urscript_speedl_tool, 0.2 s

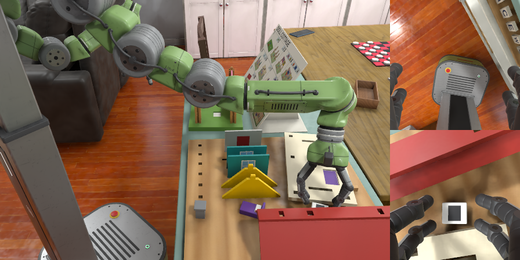R 285 603 549, -10 90 -41, -94 5 34, 51, tips 19 -34 146, 18 34 147, -18 34 147, -18 -34 146. L -249 552 1195, 0 100 0, 82 0 -58, 126, tips 18 74 147, 18 -74 147, -18 -74 147, -18 74 147. Base. Camera 679, -2 57 82, 100 4 0

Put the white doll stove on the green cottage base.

speedl(in_tool([-0.003, -0.004, 0.066, 0.00, 0.00, 0.00]), a=5) # right
rq_move(150) # right
set_thumb([0.000, 0.000, 0.000]) # right
set_index([0.000, 0.000, 0.000]) # right
set_middle([0.000, 0.000, 0.000]) # right
set_ring([0.000, 0.000, 0.000]) # right
speedl(in_tool([0.000, 0.000, 0.000, 0.00, 0.00, 0.00]), a=5) # left
rq_move(0) # left
set_thumb([0.000, 0.000, 0.000]) # left
set_index([0.000, 0.000, 0.000]) # left
set_middle([0.000, 0.000, 0.000]) # left
set_ring([0.000, 0.000, 0.000]) # left
set_base([0.000, 0.000, 0.00])
